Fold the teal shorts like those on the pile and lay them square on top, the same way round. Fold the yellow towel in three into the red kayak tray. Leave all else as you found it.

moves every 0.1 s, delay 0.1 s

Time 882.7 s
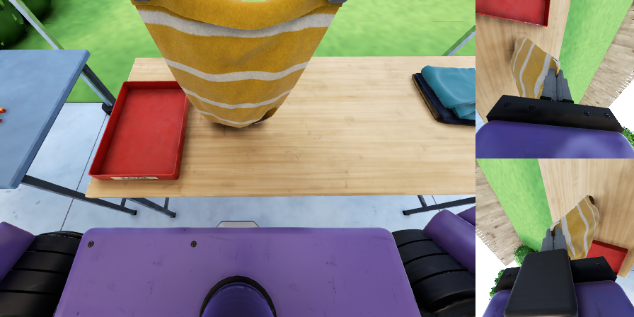C564 R543533340502573568498568427006e612527270 L463533342502574568502432574004e394517263 E500564

R500450503511500500500 L500450504512499500500
R500454503511500500500 L501454504512500500500e505498505
R500460503511500500500 L501459503512500500500e503500506
R500465503511500500500 L500465502511500500500
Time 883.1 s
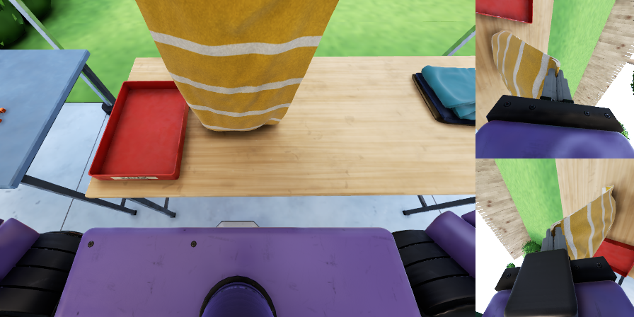C564 R543517341502565576498576435006e608522268 L463517344502565576501424565004e396517265 E500564

R500473502511500500500 L499474503511500500500
R500480502510500500500 L500481502511500500500
R500489501508500500500 L500488501
hold
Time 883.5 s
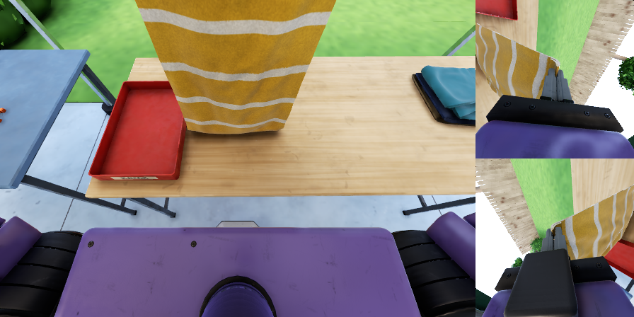C564 R543507342502556583498583444006e607521267 L463508345502557582501418557004e397517266 E500564

hold
hold
R500500500 L500500500501500500500
L500500500
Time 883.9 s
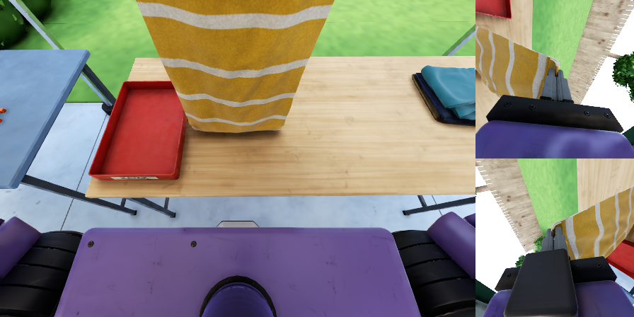C564 R543506342503552585498585448006e608521267 L463506345502553585501415553004e396517266 E500564

hold
hold
hold
R500496500e499497501 L500496500e499498501
